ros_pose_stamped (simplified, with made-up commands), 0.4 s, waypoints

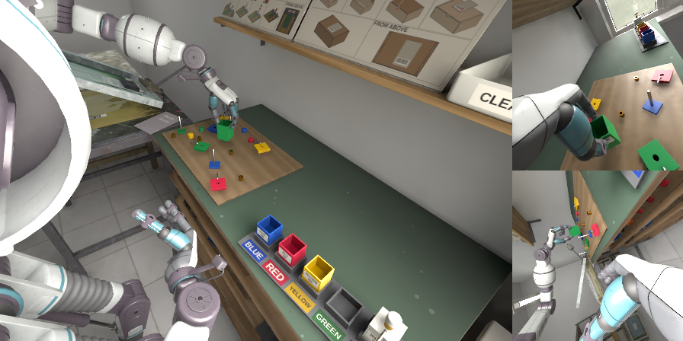R 224 25 907, -29 82 50, 51 57 -64, 119, tips 21 -14 152, 30 130 154, 6 130 155. L 597 356 884, 1 0 -100, -57 82 0, 25, tips 21 -26 153, 22 -88 155, 9 -54 84. Base. Camera 171 -463 1395, 45 63 -63, 83 -56 3
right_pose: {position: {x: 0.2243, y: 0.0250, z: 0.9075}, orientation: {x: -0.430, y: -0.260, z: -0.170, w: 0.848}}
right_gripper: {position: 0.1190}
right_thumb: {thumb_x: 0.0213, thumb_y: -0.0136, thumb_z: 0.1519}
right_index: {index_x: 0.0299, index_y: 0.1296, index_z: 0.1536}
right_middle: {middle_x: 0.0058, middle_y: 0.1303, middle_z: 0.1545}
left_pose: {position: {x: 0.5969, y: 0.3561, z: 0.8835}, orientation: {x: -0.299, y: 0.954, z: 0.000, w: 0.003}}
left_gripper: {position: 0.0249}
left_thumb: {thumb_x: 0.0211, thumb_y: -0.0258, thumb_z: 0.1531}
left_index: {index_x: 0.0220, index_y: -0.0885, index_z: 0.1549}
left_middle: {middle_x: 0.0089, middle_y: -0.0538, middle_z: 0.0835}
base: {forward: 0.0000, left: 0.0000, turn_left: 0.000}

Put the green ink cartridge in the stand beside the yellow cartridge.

right_pose: {position: {x: 0.2240, y: 0.0245, z: 0.9072}, orientation: {x: -0.429, y: -0.261, z: -0.170, w: 0.848}}
right_thumb: {thumb_x: 0.0213, thumb_y: -0.0135, thumb_z: 0.1519}
right_index: {index_x: 0.0300, index_y: 0.1296, index_z: 0.1536}
right_middle: {middle_x: 0.0057, middle_y: 0.1302, middle_z: 0.1545}
left_pose: {position: {x: 0.5813, y: 0.2477, z: 0.9191}, orientation: {x: -0.358, y: 0.934, z: 0.001, w: 0.002}}
left_gripper: {position: 0.0103}
left_thumb: {thumb_x: 0.0222, thumb_y: -0.0422, thumb_z: 0.1501}
left_index: {index_x: 0.0242, index_y: -0.0724, index_z: 0.1518}
left_middle: {middle_x: 0.0089, middle_y: -0.0538, middle_z: 0.0795}
base: {forward: 0.0004, left: -0.0002, turn_left: 0.000}
